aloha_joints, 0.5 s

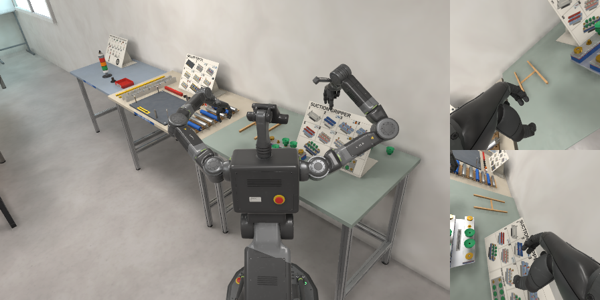R joints 139 64 -81 103 100 -102 36, 402 -307 1222, -1 0 -100, 99 11 -1, 55, tips 15 12 124, 24 82 125, 6 82 125, -10 40 66, -21 39 59. L joints 122 43 -112 67 126 -61 -29, 621 260 1041, 0 -1 -100, -70 71 -1, 47, tips 15 -16 124, 24 -77 125, 6 -77 125, -10 -41 66, -22 -40 59. Torso joints 227. Base. Camera -1227 -77 2066, 82 16 -55, 12 -99 -11
[2.134, 0.756, -1.955, 1.168, 2.196, -1.061, -0.498, 0.48, 0.015, -0.016, 0.124, 0.024, -0.077, 0.125, 0.006, -0.077, 0.125, -0.010, -0.041, 0.066, -0.022, -0.040, 0.059, 2.434, 1.114, -1.415, 1.797, 1.740, -1.774, 0.628, 0.57, 0.015, 0.012, 0.124, 0.024, 0.082, 0.125, 0.006, 0.082, 0.125, -0.010, 0.040, 0.066, -0.021, 0.039, 0.059, 0.227, 0.000, 0.000, 0.000]

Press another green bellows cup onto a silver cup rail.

[2.132, 0.756, -1.956, 1.168, 2.197, -1.060, -0.499, 0.49, 0.016, -0.016, 0.124, 0.024, -0.078, 0.125, 0.006, -0.077, 0.125, -0.010, -0.041, 0.066, -0.022, -0.040, 0.060, 2.306, 1.232, -1.471, 1.532, 1.534, -1.670, 0.331, 0.58, 0.015, 0.011, 0.124, 0.024, 0.082, 0.125, 0.006, 0.082, 0.125, -0.010, 0.040, 0.065, -0.021, 0.039, 0.059, 0.228, 0.000, 0.000, 0.000]
